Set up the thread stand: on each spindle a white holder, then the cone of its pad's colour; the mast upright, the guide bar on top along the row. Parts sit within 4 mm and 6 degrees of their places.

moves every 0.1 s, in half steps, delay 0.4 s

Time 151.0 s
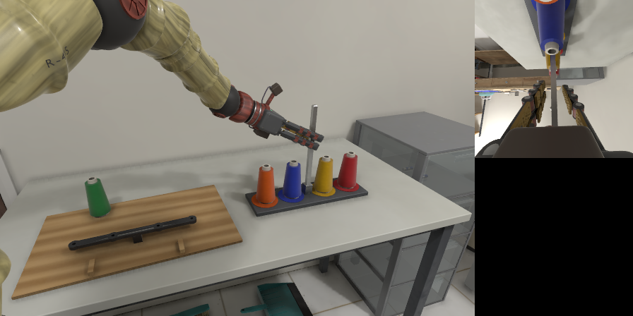C526 R550579441586546523473501596038e460496338

R418502469500500503500
R404508462498500507500
R401512457496500511500
R399514456495500517500
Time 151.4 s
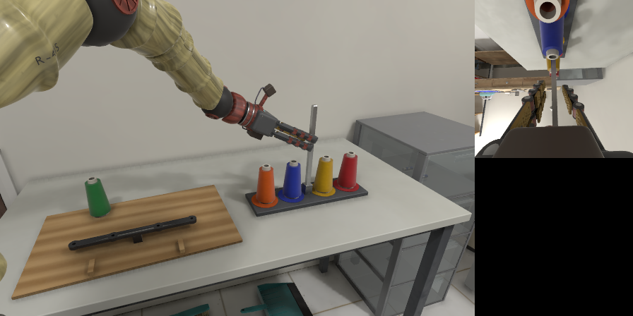C526 R544579439586546524473501596038e458494336

R401516454495500519500
R400516453495498519500
R398516454494498521500
R398516454494500521500
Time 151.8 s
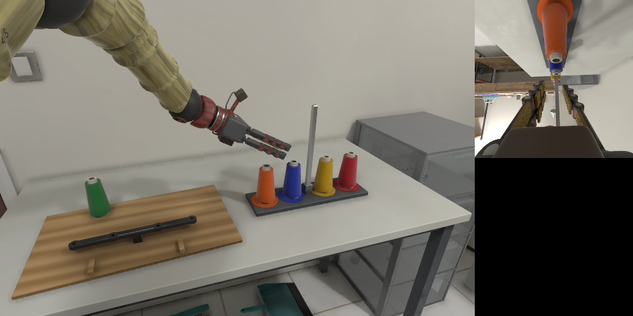C526 R523582432583551524472501596038e450490330

R399516456492500519500
R399516456494498521500
R398516454494498521500
R400516453494498521500
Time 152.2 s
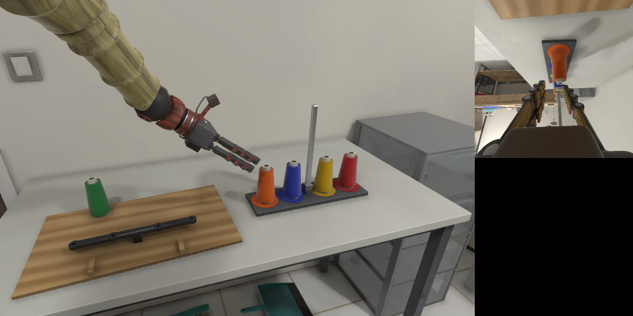C526 R501586422574563523471500596038e444484321

R401516454494498521500
R399516456494500521500
R398516454494500521500
R399516456492498522500
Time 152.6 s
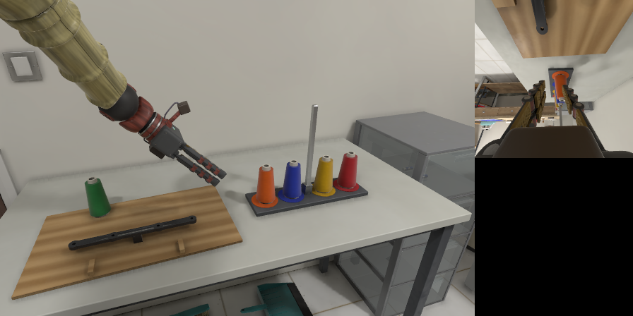C526 R479590412565573521469500595038e439479313

R401516454492498522500
R401516454492498519500
R403516458494498518500
R412516461494500515500
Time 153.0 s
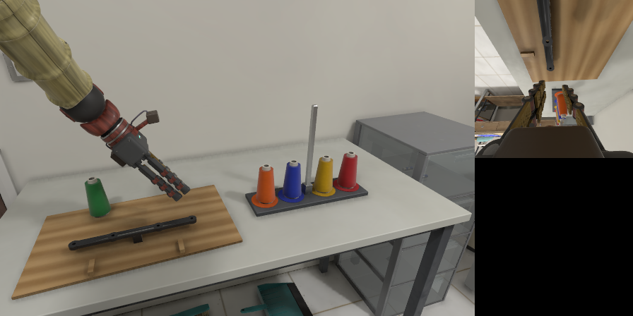C526 R458594403554582518468500595038e436476307

R429514470496500511500
R450514476
R470514486
R488512492
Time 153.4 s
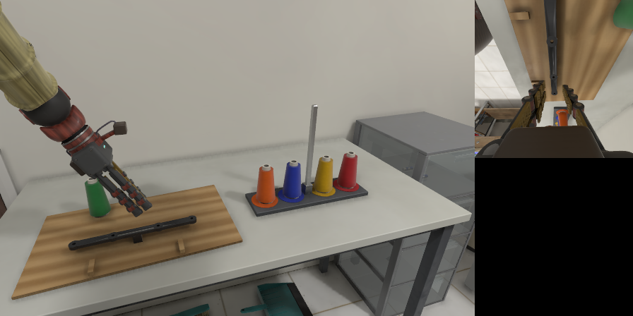C526 R436598393543589515467500594038e433475302

R497508497
hold
R503500500
hold
